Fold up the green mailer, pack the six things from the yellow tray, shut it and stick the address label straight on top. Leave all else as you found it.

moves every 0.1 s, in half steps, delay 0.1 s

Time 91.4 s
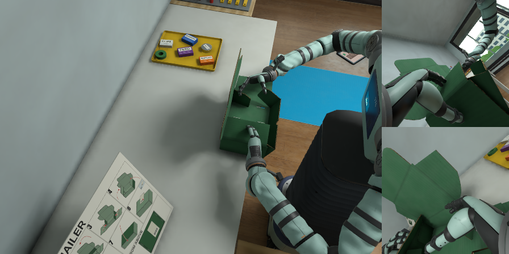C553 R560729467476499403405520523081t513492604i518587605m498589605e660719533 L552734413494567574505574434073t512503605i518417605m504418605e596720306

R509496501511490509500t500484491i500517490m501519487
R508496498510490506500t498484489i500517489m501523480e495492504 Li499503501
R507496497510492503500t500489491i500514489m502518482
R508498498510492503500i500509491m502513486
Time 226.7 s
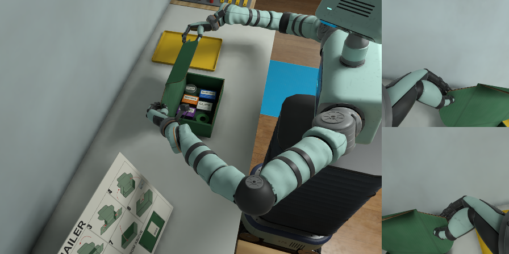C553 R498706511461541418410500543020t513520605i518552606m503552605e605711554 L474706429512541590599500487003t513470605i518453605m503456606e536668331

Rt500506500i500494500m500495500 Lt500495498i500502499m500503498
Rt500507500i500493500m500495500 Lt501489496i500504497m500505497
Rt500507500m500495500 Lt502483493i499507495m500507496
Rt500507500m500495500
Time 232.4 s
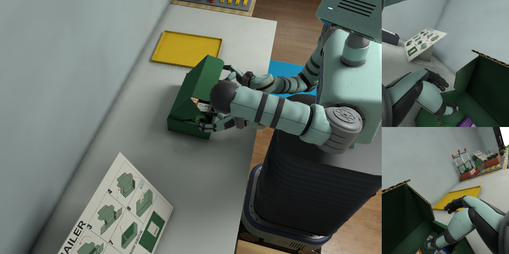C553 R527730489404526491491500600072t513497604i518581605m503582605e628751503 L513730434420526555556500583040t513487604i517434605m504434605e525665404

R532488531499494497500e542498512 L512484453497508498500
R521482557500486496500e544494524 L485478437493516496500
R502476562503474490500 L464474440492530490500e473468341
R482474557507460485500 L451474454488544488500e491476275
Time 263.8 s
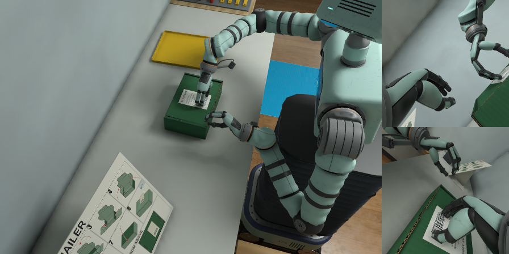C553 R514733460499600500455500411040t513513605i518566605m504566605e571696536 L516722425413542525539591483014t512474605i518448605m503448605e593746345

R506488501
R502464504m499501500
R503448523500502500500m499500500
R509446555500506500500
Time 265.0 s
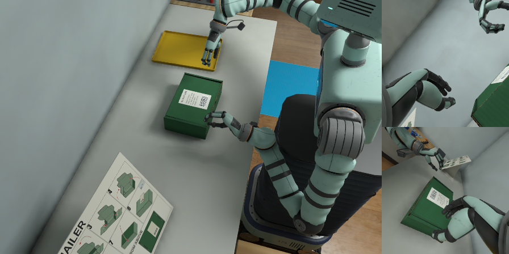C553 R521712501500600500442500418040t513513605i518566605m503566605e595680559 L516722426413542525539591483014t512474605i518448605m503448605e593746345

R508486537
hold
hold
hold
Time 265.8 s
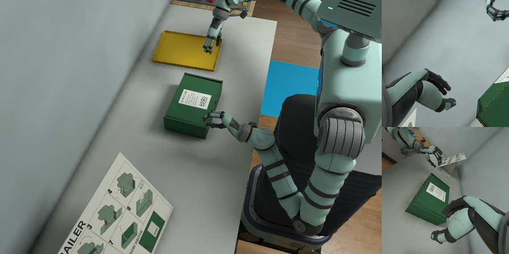C553 R522708509500600500440500420048t513509605i518570606m503570605e599678561 L514720423413542525539591483022t512478605i518443605m503443605e592745344

R509470524i500510500 L460456455t500519500i499482500m500481500e457472462
R509470524 L461458456
R509476520i500501500 L466462463i500493500
R507480516 L475470471
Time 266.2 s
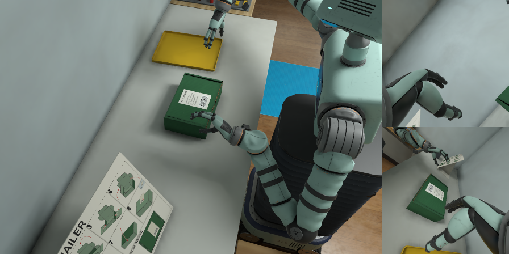C553 R524703514500600500440500420080t513493604i518586605m503585605e602674562 L505712414413542526539591483064t512499605i517422605m503422605e584739336

R505484510 L485478479
R503490507 L491486488
R503494502 L497492493
L499496497
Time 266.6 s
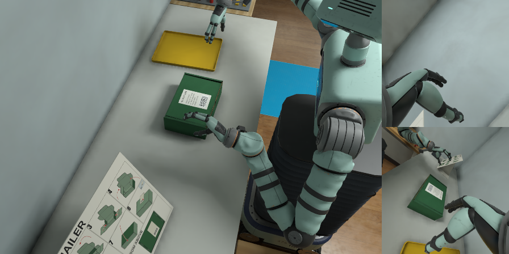C553 R525700517500600500440500420080t513493604i518586605m503586605e603673562 L501707410413542526539591483070t512502605i518420605m503419605e580736332

hold
hold
hold
hold
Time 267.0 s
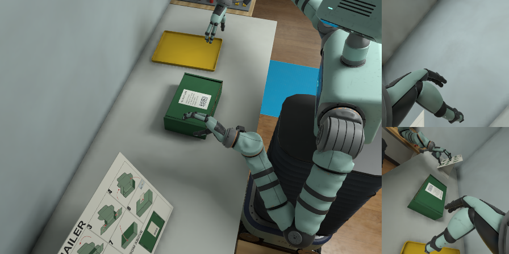C553 R525700517500600500440500420080t513493604i518586605m503586605e603673563 L500707409413542525539591483070t512502605i518420605m503419605e580736332

hold
hold
hold
hold
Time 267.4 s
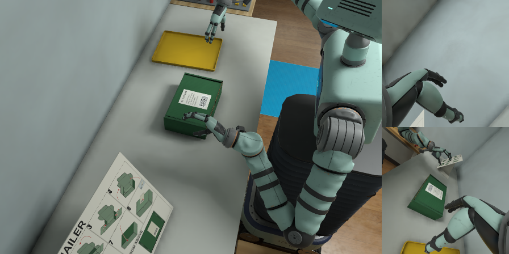C553 R525700517500600500440500420080t513493604i518586605m503586605e603673563 L500707409413542525539591483070t512502605i518420605m503419605e580736332

done
